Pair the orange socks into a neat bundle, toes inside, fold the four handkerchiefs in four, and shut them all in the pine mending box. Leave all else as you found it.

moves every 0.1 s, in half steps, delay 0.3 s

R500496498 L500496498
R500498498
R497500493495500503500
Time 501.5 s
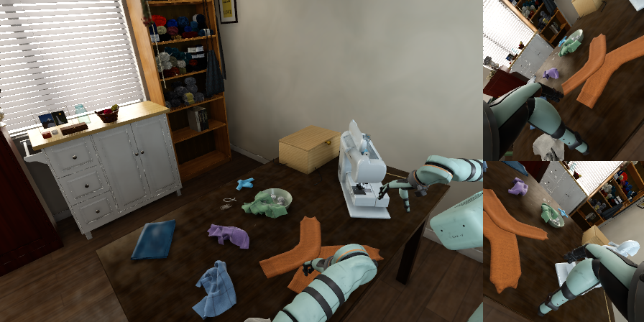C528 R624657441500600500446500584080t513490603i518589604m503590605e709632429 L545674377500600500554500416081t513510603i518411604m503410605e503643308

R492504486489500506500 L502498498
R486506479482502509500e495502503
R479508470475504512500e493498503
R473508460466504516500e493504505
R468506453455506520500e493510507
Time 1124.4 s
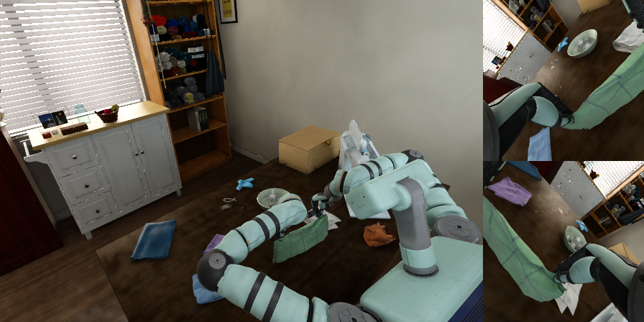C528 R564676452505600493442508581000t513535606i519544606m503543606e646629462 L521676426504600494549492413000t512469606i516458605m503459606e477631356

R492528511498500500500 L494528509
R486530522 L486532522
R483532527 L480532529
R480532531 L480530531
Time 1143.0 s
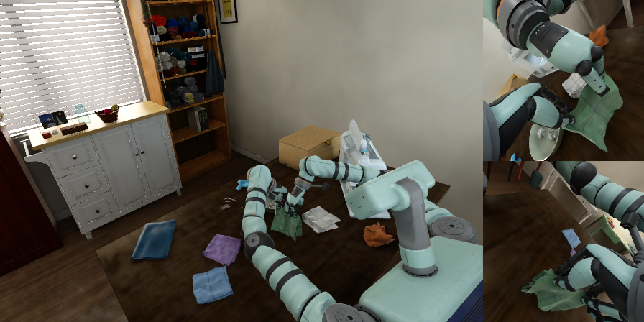C528 R540677456502600501417502445000t511530605i517541605m504545605e627650465 L528677472499600499416499445000t513470605i518458606m504459606e503651391

hold
hold
R488496489500500502500 L488496488
R475496481 L476494479
R468496475 L468496475
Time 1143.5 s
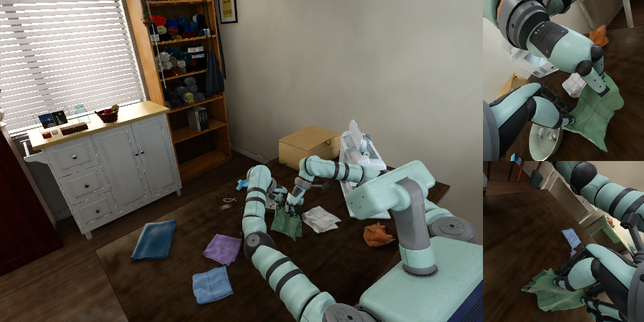C528 R540677456502600501417502445000t511530605i517541605m504545605e627650465 L528677472499600499416499445000t513470605i518458606m504459606e503651391

R466494475 L466496475
R466494475500500502500 L467494473
R467496473 L465496473
R465498473 L463496472e477498481
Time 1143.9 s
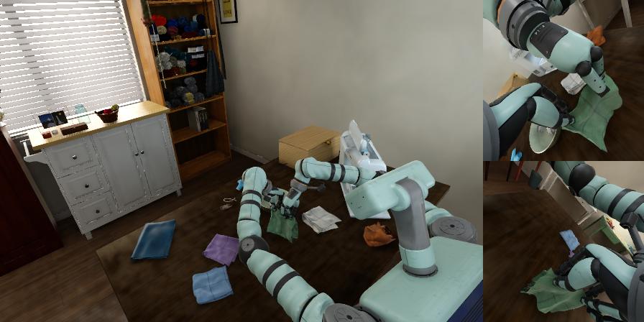C528 R534676453501600501417501445000t511530605i517541605m504545605e623650464 L523676468499600499416499445000t513470605i518458606m504459606e499652388

R461498472500500502500 L461496470
R459496470 L459496470
R457496467500500502500 L457500467
R452502464499500504500 L452502464500500502500
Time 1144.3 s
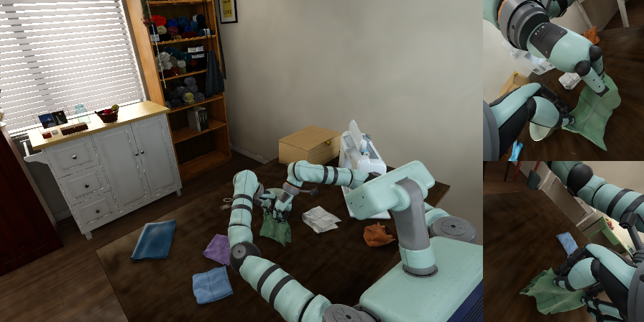C528 R526676448501600500417501445000t511530605i517541605m504545605e615650461 L514676463499600499416499445000t513470605i518458606m504459606e493652383

R450508464497500504500 L450506464
R461512472497500506500e463508479 L459512472498500502500
R479516484 L477518481497500504500
R506528499497500506500 L506528499497500504500
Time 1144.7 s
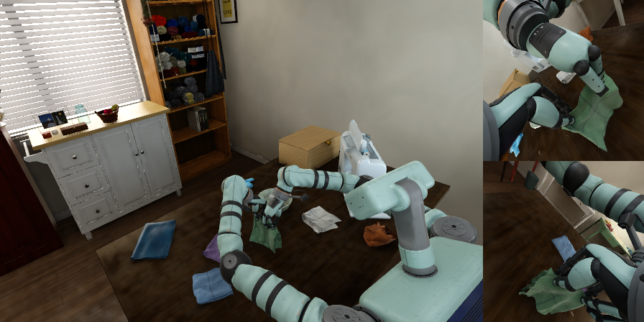C528 R515677441499600499417499445000t511530605i517541605m504545605e605650457 L504677456498600499417498445000t513470605i518458606m504459606e486653377

R528538514497500506500 L526538515
R538540524497500506500 L538540524497500504500
R540538526497500506500 L540538524
R542534524 L542534523499500504500
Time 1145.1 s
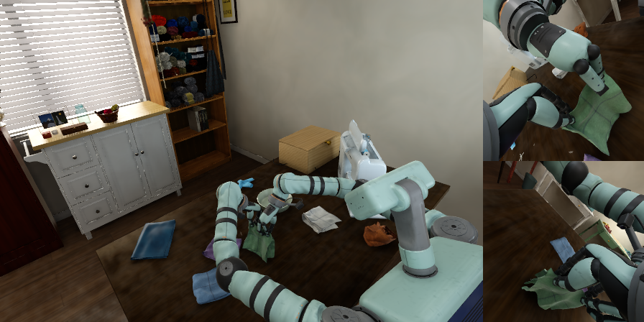C528 R512683438496600497417495445000t511530605i517541605m504545605e602653455 L500683454497600498417496445000t513470605i518458606m504459606e484656374

R542530523498500502500 L542530523499500504500
R542528524498500502500 L542526523
R542528524497500504500 L542526523498500502500
R540526524 L541526522
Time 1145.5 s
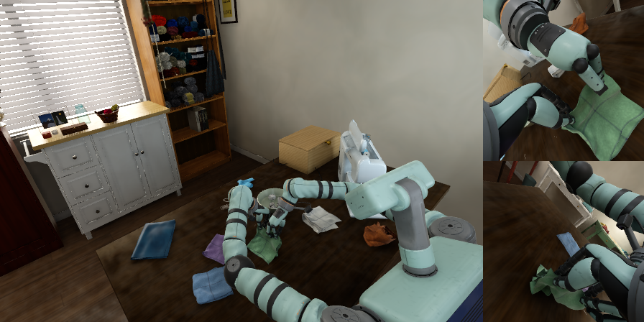C528 R520691444493600496417491445000t511530605i517541605m504545605e612661460 L509692459494600496417493445000t513470605i518458606m504459606e488660378

R538524524498500502500 L539524522500500502500
R537524521498500502500 L537522521
R537522521500500502500 L537520521502500502500
R535518521500500502500 L535518519
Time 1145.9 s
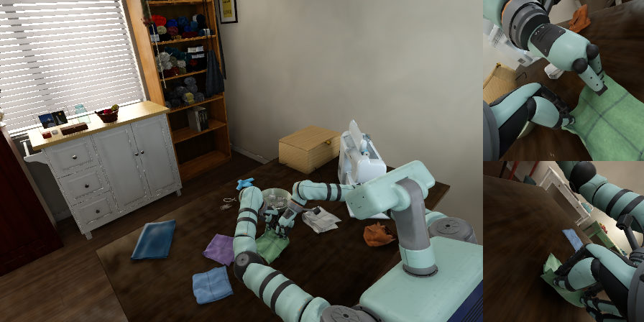C528 R529698450490599494417488445000t511530605i517541605m504545605e622667462 L518698465493600494417491445000t513470605i518458606m504459606e494663384

R533516519498500502500 L535516517500500502500
R533516519 L533514517
R531514518 L531512516
R530510516 L530512516
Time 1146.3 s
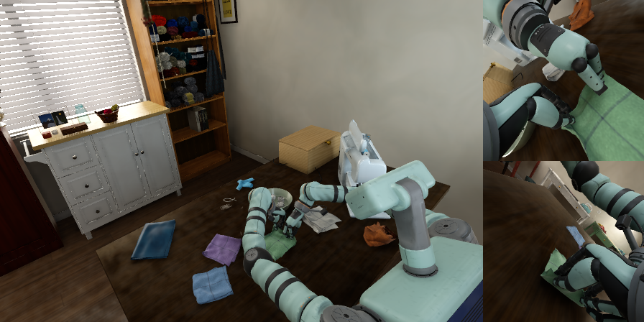C528 R537704455488599493417486446000t511530605i517541605m504545605e631671463 L526704470492599494417490446000t513470605i518458606m504459606e501665389

R526510513 L526508513
R515504509 L515502505
hold
hold
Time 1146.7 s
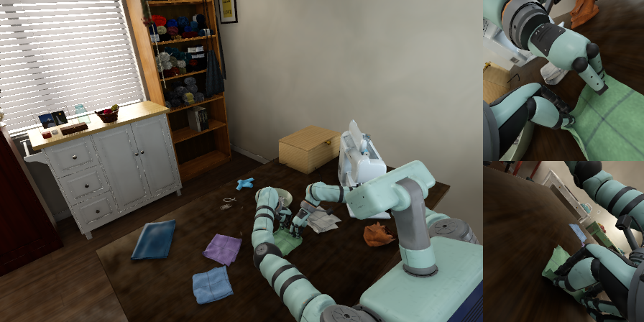C528 R544707459488599492417486446000t511530605i517541605m504545605e637674463 L533707474491599494417489446000t513470605i518458606m504459606e509665393

hold
hold
hold
R502496498t503513496i500495498m500497499 L503496496t500486495i498509496m500504498
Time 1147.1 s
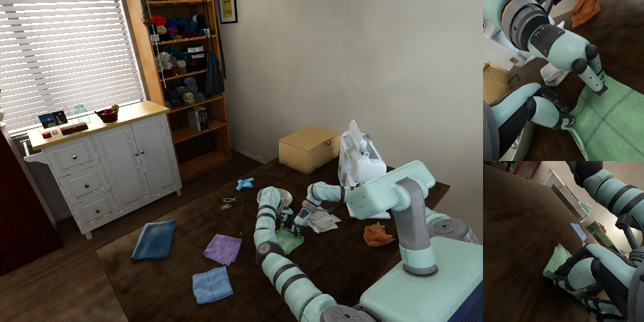C528 R545708460488599492417486446000t511530605i517541605m504545605e639674463 L534708475491599494417489445000t513470605i518458606m504459606e511665394

R504496499t502504498i500505501m500503500 L504496499t500495497i499500499m499496499
R506496501t502495499i500513501m500509500 L506496499t500505499i500489500m499488500
R506496501t501492500i500515501m500511500 L506496499t500508499i500486500m499485500
R506496501t501491500i500513499 L506496499t500510500i500486500m500488500
R506496501i500507499 L506496499t500506500i500493500
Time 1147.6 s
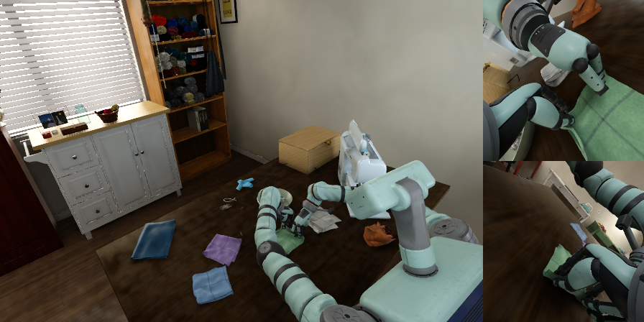C528 R546708460488599492417486446001t511530605i518542605m504547605e639674463 L534708476491599494417490446000t513469605i518457605m504457605e512665395

R506496501t500498500 L504494499i500498500
R504496501 L505494497
R502496498
hold
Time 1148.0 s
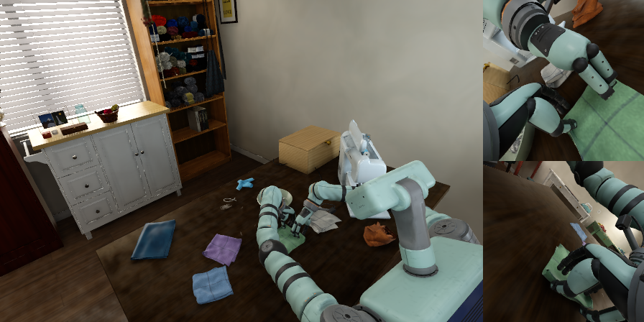C528 R547707461488599492417486446021t513522604i518556605m504556605e640674463 L536708477491599494417489446022t513478604i518443605m503443605e513664396

hold
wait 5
R497474495502500498500 L499472494502500498500
R497452495 L497450493503500496500
R497448495503500496500 L497448493503498496500
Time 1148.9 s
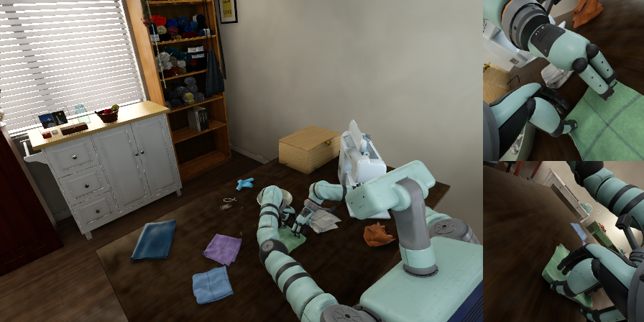C528 R547707461488599492417486446022t513522604i518557605m504557605e641674463 L536707477491599494417489445023t513478604i518443605m503443605e514664396

R499456496503502494500 L498456491503498496500
R503464496503510496500 L494462489503496496500
R505472495500518498500e511476504 L488468488503490496500e478488490
R508476491501520496500 L487472483503488496500
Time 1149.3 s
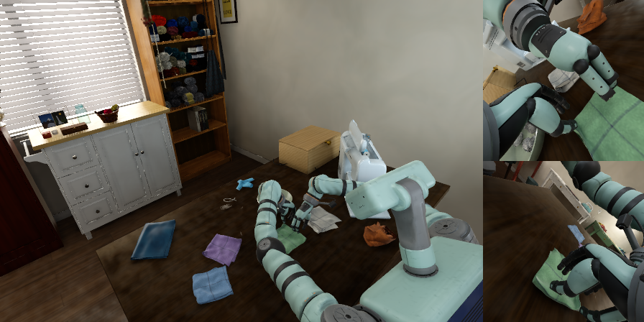C528 R547699461490599494417489445022t513522604i518557605m504557605e640669464 L536699476493600496417492445023t513478604i518443605m503443605e512661395

R514478491501522496500 L482472476503488496500
R518480491501524496500 L477474471503488496500
R520482490503524496500 L474478468501488496500
R521484488503522496500 L470480468501488496500
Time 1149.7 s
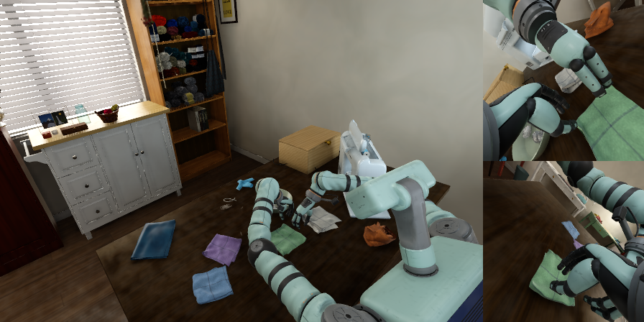C528 R548693460493600496410492457022t513522604i518557605m504557605e642663465 L533692474496600498421495439023t513478604i518443605m503443605e505659392

R523484488501524496500 L470480466502488498500
R523486488501526496500 L470482466502486498500
R525488488501524496500 L470484466501486496500
R522488490500524498500 L470486468501488496500
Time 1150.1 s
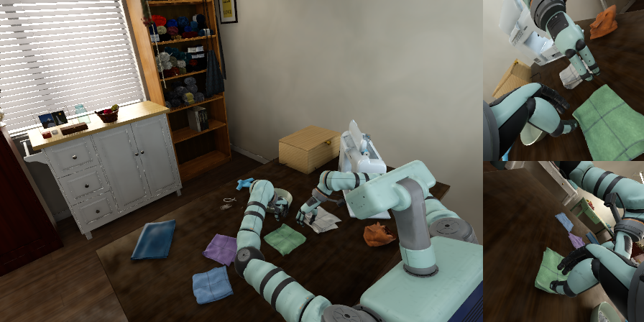C528 R553690458495600499404495474022t513522604i518557605m504557605e649658465 L527688468498600499427498431023t513479604i518443605m503443605e495659385

R520488492500526498500 L472486468502488498500
R522490492498526498500 L472488468502486498500
R522490490498526498500 L472488468500486498500
R522490490500526498500 L472488468500488498500
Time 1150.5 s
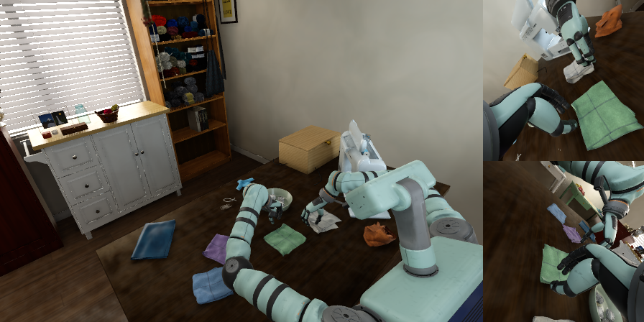C528 R558688456496600500400496494022t513522604i518557605m504557605e655653465 L520685461500600501435501424023t513478604i518443605m503443605e487659377

R522492492500524500500 L474488468500488500500
R522492494500524500500 L473490470500488500500
R522492494500524498500 L473492470500488498500
R522492492498522498500 L473492470502490498500
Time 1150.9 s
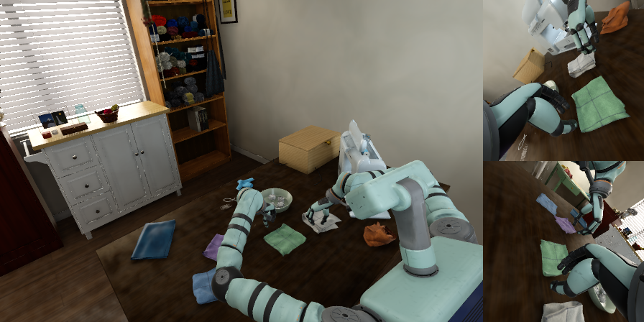C528 R563686455497600500401497514022t513522604i518557605m504557605e659649464 L514683454501600502443502418023t513479604i518443605m503443605e480659368

R522494492498522498500 L473492470502490500500
R520494494500522498500 L475492471500490500500
R520494494500520498500 L477492473500490498500
R520496494500518498500 L477494473500490498500
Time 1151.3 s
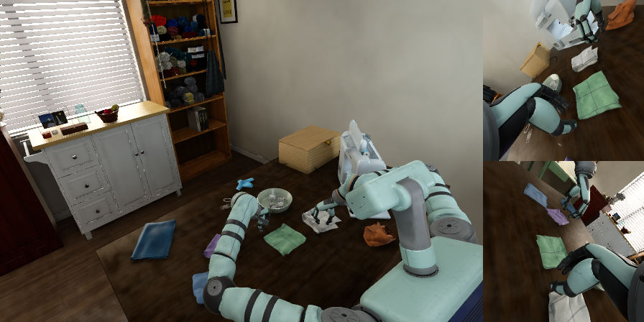C528 R568685454498600500405498532022t513522604i518557605m504557605e663646462 L507682448501600504451504413023t513479604i518443605m503443605e476658360

R517496495500518498500 L479496473500490498500
R517496495500516500500 L482496476502492500500
R515496495500514500500 L483496480500494500500
R509496496500510498500 L490496488500496500500
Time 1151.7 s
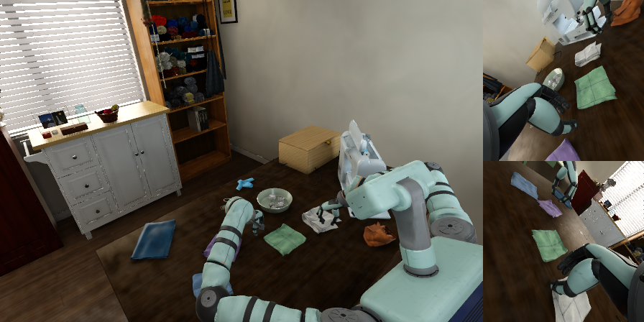C528 R572685453499600500411499546022t513522604i518557605m504557605e665643461 L502681442502600504458505410023t513478604i518443605m503443605e472657353

L497498495
L500498498
hold
hold
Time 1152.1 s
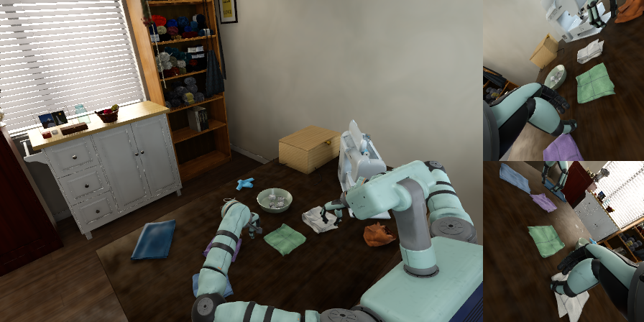C528 R574685452500600500416500554022t513522604i518557605m504557605e666642461 L499681439502600505462506408023t513478604i518443605m503443605e470657348

hold
hold
L502498500
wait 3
R506500509500504500500t500495500i500505500m500505500 L500496498
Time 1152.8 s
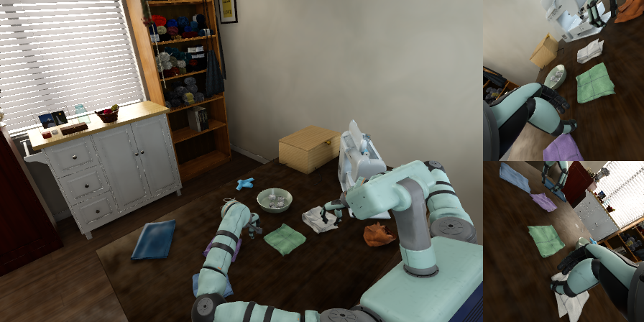C528 R574685452500600500416500554022t513522604i518557605m504557605e666642461 L499681439502600505461505408023t513478604i518443605m503443605e471657348

R512504521500510500500
R516506523500514500500
R515508525500516500500
R515508529500518500500
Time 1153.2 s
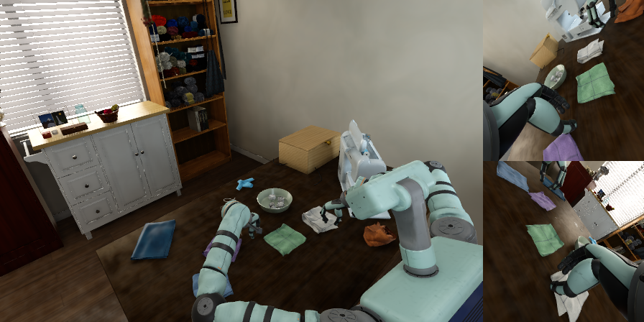C528 R575685454500600500417500556026t513520604i518559605m504559605e666642461 L499681439502600505461505408023t513478604i518443605m503443605e471657348

R516510532500518500500
R516512532500518500500
R516512534502518500500
R518512534502520500500
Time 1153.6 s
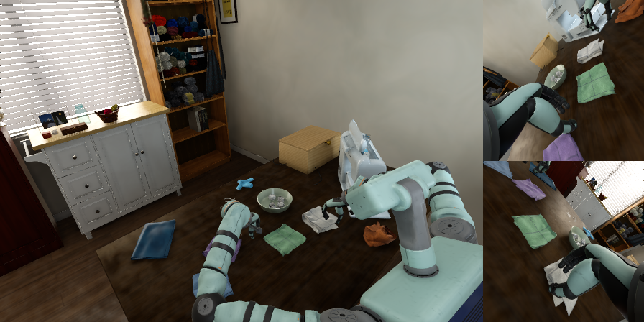C528 R578688460500600500425500566032t512517604i518561605m504562605e669642460 L499681439502600505461505408023t513478604i518443605m503443605e471657348

R518514534500522500500
R516516536500522500500
R515516538500520500500
R517516538500520500500
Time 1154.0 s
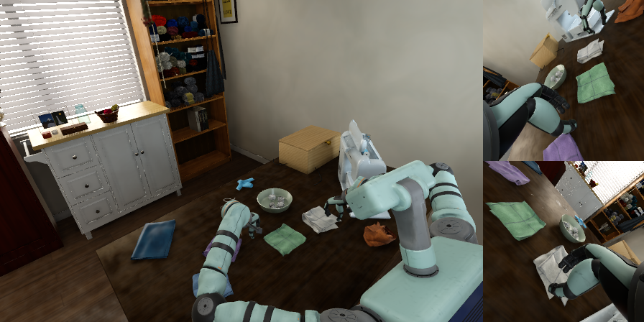C528 R582691468500600500436500576032t512517604i518561605m504562605e672643459 L499681439502600505461505408023t513478604i518443605m503443605e471657348

R517516538500520500500
R515516540500520498500
R515516540500520498500
R512518535500518500500
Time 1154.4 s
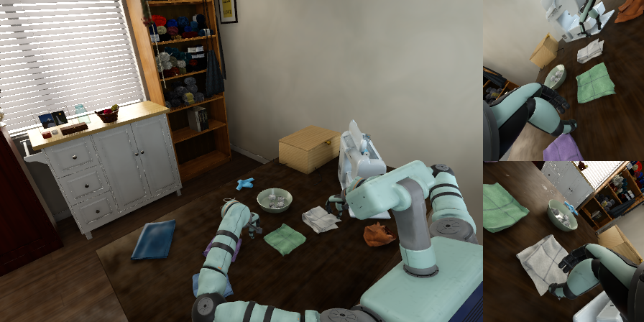C528 R585696477500600499449501586032t512517604i518561605m504562605e673645458 L499681439502600505461505408023t513478604i518443605m503443605e471657348

R509520528500518500500
R506522520500516500500
R506524511502512500500
R503530505502508500500
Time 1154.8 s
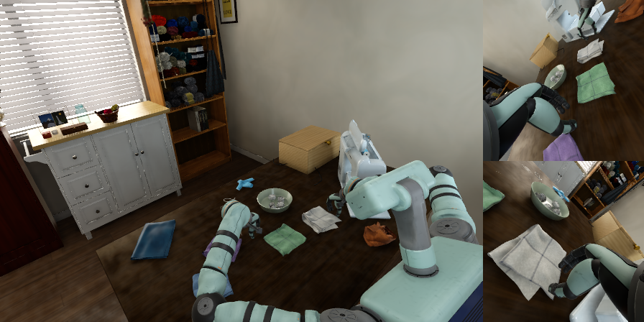C528 R588700485500600498462502592032t512517604i518561605m504562605e672647459 L499681439502600505461505408023t513478604i518443605m503443605e471657348

R502532502
R502520500
hold
hold
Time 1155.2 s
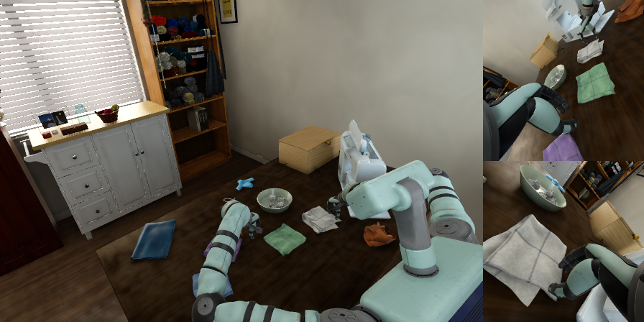C528 R589707488500600498470502595032t512517604i518561605m504562605e671650460 L499681439502600505461505408023t513478604i518443605m503443605e471657348

hold
R498500498
R498504498
hold
R500498498
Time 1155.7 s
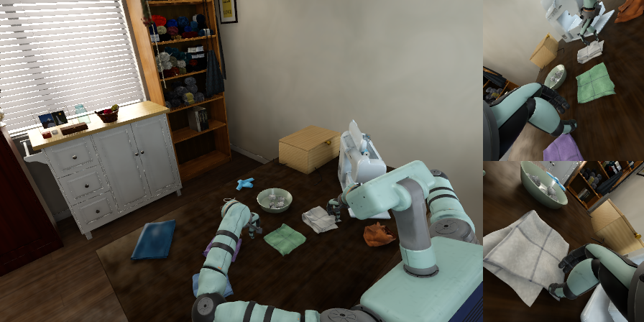C528 R589709488500600499470501595032t512517604i518561605m504562605e671651460 L499681439502600505461505408023t513479604i518443605m503443605e471657348

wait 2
R500498498
R500500498
R500502498
R500504498
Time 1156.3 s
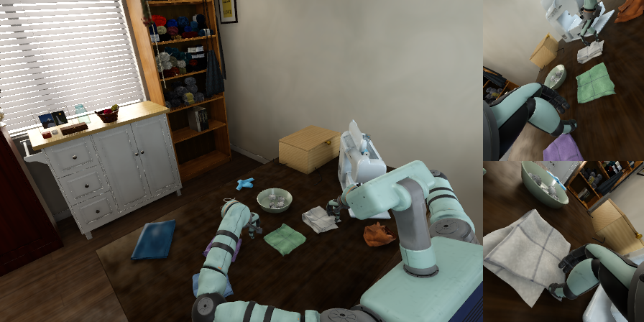C528 R589710488500600499470501595032t512517604i518561605m504562605e670652460 L499681439502600505461505408023t513478604i518443605m503443605e471657348

hold
hold
hold
R500504498498500498500
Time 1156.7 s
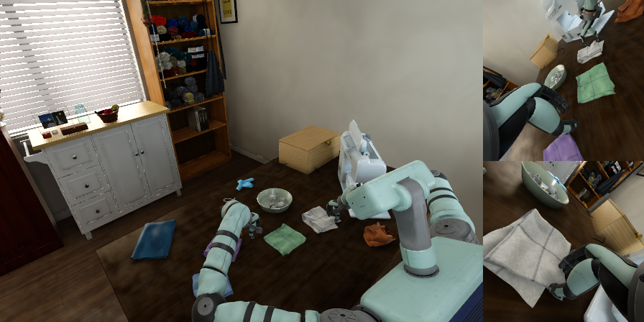C528 R589711488500600499470501595032t512517604i517561605m504562605e670652460 L499681439502600505461505408023t513478604i518443605m503443605e471657348

hold
Ri501501501
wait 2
R500504498498500500500t500505500i500496500m500495500
R500502498i500495500
Rt500505500i500495500m500495500
Rt500504500i500495500m500495500
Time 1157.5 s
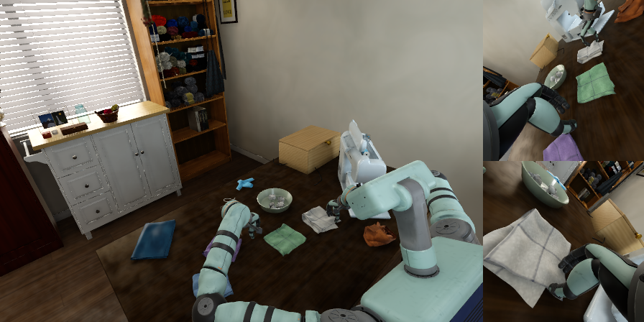C528 R589711488500600499470501595031t512517604i518561605m504562605e670652460 L499681439502600505461505408023t513478604i518443605m503443605e471657348

Rt500504500i500495500m500495500
Rt500504500i500495500m500495500
Rt500504500i500494500m500495500
Rt500504500i500494500m500495500
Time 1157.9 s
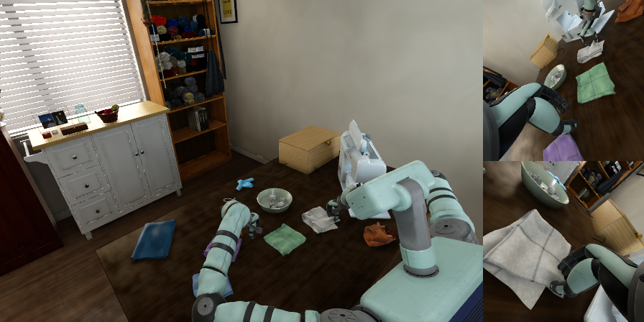C528 R589711488500600499470501595021t513522604i517557605m504556605e670652460 L499681439502600505461505408023t513478604i518443605m503443605e471657348

Rt500504500i500494500m500495500
Rt500505500i500494500m500495500
Rt500505500i500494500m500495500
Rt500505500i500493500m500495500
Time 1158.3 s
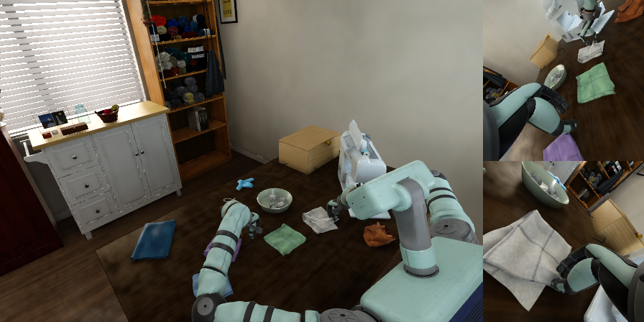C528 R589711488500600499470501595011t513527605i517552606m504549605e670652460 L499681439502600505461505408023t513478604i518443605m503443605e471657348

Rt500506500i500498499m500494500
Rt500506500m500494500
Ri500497499m500498499
Rt501509497i500491498m500496498
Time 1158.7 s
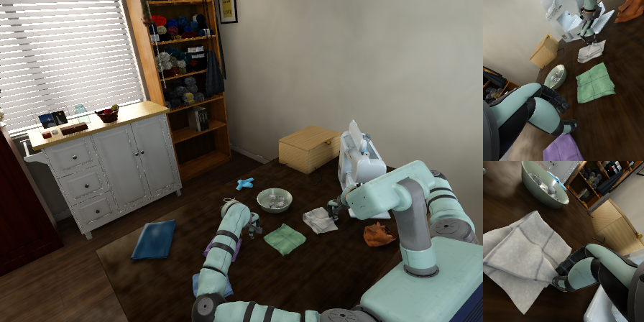C528 R589710488500600499470501595002t513531605i518547606m504544606e670652460 L499681439502600505461505408023t513479604i518443605m503443605e471657348

Rt501513495i499488497m500494497
Rt502516494i499487496m501493497
R502502498
hold
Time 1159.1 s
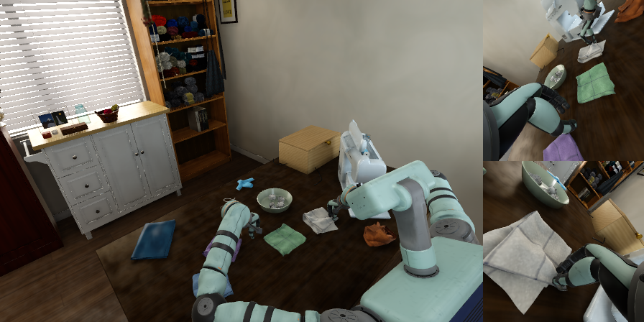C528 R589710488500600499470501595000t512532606i518546606m503543607e670652460 L499681439502600505461505408023t513478604i518443605m503443605e471657348

R502504498
hold
hold
hold
hold
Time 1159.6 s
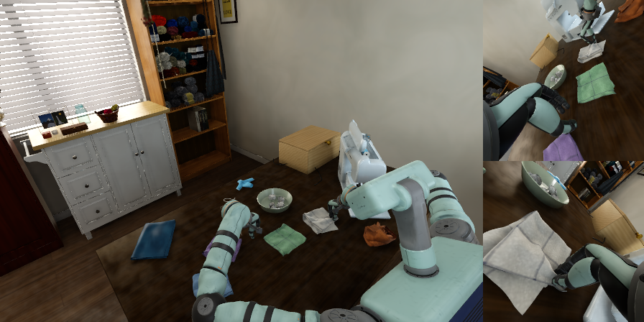C528 R589710488500600499470501595000t513530606i519543606m504543607e670652460 L499681439502600505461505408023t513478604i518443605m503443605e471657348

hold
hold
R503502496
hold
R502504498
hold
hold
R502502498
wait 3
R500490498
R500480500502502500500
R498474502t501517494m500493496
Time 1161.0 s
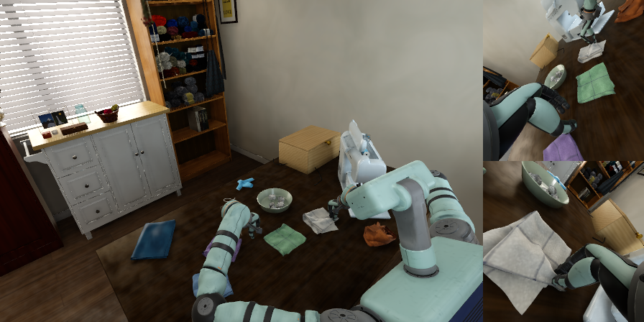C528 R589710488500600498470502595000t513530606i519543606m504543607e670652460 L499681439502600505461505408023t513478604i518443605m503443605e471657348

R496468501502502500500
R495466503502502500500
R493466505504504501500
R491468506506504501500
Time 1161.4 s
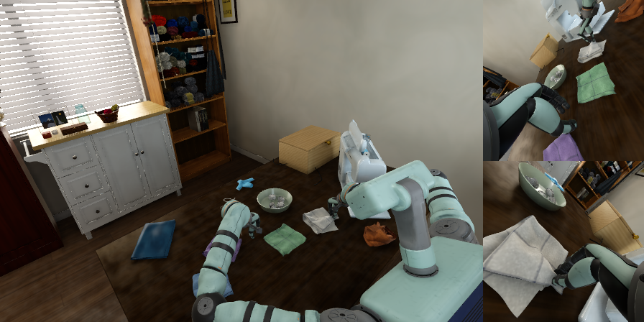C528 R588707489500600499471501596000t513530606i519543606m504543607e670651460 L499681439502600505461505408023t513478604i518443605m503443605e471657348

R488470510506504501500
R486472511506504501500
R484474511506504501500
R484476509504504501500
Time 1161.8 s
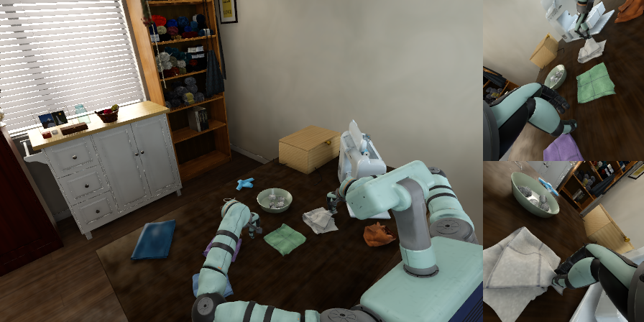C528 R587700491499600503473497596000t513530606i519543606m504543607e669649461 L499681439502600505461505408023t513478604i518443605m503443605e471657348

R486480508504504503500
R493488505
R498494502502500500500
hold
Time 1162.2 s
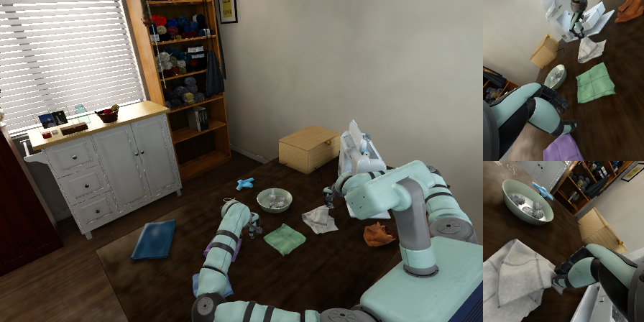C528 R583695493499600506476494597000t513530606i519543606m504543607e665648462 L499681439502600505461505408023t513478604i518443605m503443605e471657348

hold
R497498493500502500500
R492498490500506500500
R490498490498508500500
R490498490498508500500
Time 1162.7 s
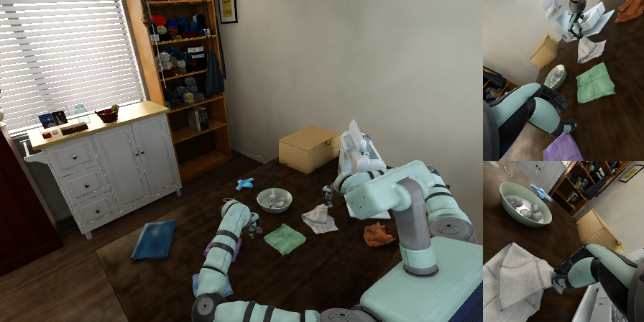C528 R582694494498600507477493597000t513530606i519543606m504543607e664648462 L499681439502600505461505408023t513478604i518443605m503443605e471657348

R488500489498510500500
R490500488498510500500
R492500486498510500500
R492502488498512500500
